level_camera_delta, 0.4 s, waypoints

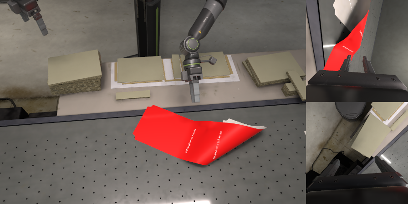R -446 598 735, 0 100 0, 77 0 -64, 110. L 164 778 516, 11 55 -83, 6 -83 -55, 36. Camera 919, 0 84 54, 100 0 0

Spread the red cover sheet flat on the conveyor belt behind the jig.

R500500500500500500500 L585472473512492501507
